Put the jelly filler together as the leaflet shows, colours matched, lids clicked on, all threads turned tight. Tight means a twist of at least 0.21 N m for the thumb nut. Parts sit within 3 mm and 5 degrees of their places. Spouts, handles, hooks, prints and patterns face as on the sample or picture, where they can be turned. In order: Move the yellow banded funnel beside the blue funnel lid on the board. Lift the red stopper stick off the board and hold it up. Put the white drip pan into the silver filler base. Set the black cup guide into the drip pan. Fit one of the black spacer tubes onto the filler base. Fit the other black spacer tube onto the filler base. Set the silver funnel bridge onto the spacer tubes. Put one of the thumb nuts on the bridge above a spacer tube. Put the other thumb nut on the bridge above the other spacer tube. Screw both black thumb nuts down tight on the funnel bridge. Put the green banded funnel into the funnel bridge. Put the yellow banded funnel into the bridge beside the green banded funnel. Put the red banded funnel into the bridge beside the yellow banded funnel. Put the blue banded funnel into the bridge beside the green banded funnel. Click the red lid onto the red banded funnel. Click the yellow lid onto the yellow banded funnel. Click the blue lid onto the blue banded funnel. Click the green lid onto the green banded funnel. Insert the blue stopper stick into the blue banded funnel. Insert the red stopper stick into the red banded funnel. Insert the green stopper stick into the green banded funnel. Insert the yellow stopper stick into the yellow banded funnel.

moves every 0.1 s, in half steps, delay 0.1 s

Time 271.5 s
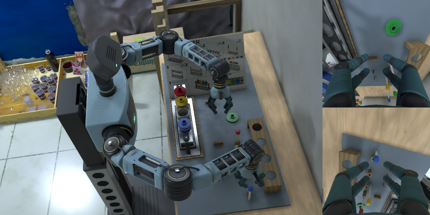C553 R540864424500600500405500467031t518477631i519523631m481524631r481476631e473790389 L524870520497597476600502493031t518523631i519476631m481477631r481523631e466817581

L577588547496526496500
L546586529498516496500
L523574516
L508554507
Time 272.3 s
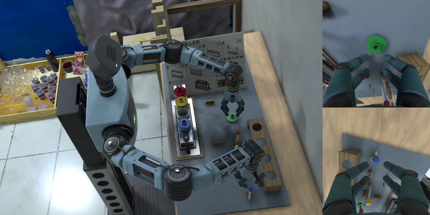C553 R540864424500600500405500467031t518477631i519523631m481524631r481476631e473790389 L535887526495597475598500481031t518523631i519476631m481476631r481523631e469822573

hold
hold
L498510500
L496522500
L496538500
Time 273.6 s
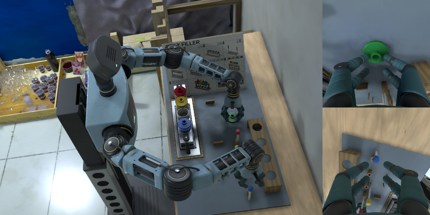C553 R539864424500600500405500467031t518477631i519523631m481524631r481476631e473790389 L535898526495597475598500481031t518523631i519476631m481476631r481523631e468826569

Lt500494500i500506500m500506500r500494500
Lt500488500i500512500m500512500r500488500
Lt500493500i500507500m500506500r500494500
Lt500491497i500516495m500513496r500487496
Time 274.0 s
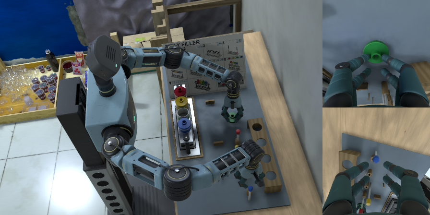C553 R539864424500600500405500467031t518477631i519523631m481524631r481476631e473790389 L535898526495597475598500481020t518516632i519481632m481484631r481515631e469826569

Lt500485493i500524489m500521490r500479490
Lt500480489i500532483m500527484r500473484
Lt500481490i500530484m500519488r500480488
Lt500480491i500532484m500519489r500481489
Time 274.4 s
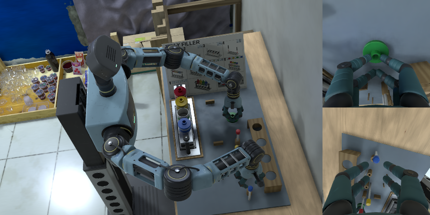C553 R539864424500600500405500467031t518477631i519523631m481524631r481476631e473790389 L535898526495597475598500481015t518514630i519483630m481495626r481505627e469826569

hold
hold
L496484502
L496464502
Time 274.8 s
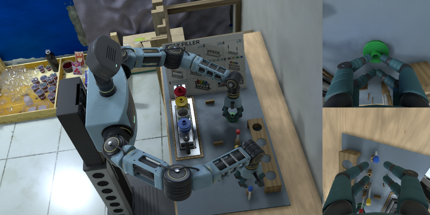C553 R540864424500600500405500467031t518477631i519523631m481524631r481476631e473790389 L535898526495597475598500481015t518514630i519484631m481495627r481505627e468826569

L498432502
L496404502
L490386499
L482378497500498500500
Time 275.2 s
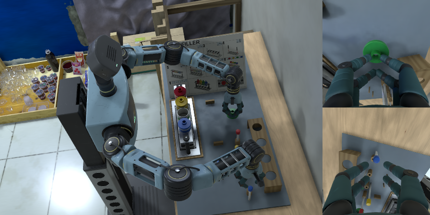C553 R540864424500600500405500467031t518477631i519523631m481524631r481476631e473790389 L534886526496597475598499481015t518514630i519483631m481495627r481505627e468822574

L462378491500496500500
L441386486500492502500
L411400478500490502500
L390414473500486502500
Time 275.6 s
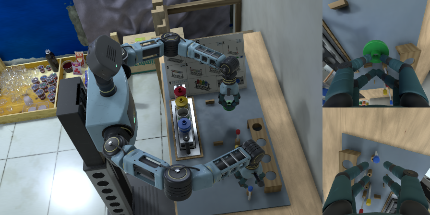C553 R540864424500600500405500467031t518477631i519523631m481524631r481476631e473790389 L527868524497597475599499485015t518514630i519483631m481495627r481505627e466815582

L372428467500484502500e464476560
L364436467500484502500
L362440465498484502500
L360442465498484504500
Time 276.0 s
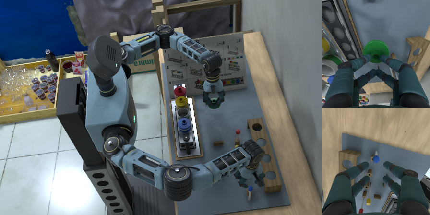C553 R539864424500600500405500467031t518477631i519523631m481524631r481476631e473790389 L505855518500597475600498495015t518514630i519483631m481495627r481505627e460812592

L360444465498484504500
L364444465500484504500
L376454470500484502500
L392466473500486502500
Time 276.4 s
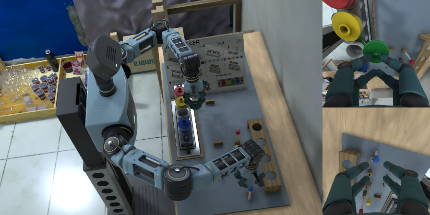C553 R539864424500600500405500467031t518477631i519523631m481524631r481476631e473790389 L487848513502597475600499503015t518514630i519483631m481495627r481505627e456809596

L423492481
L451516487
L474526494
L488524497
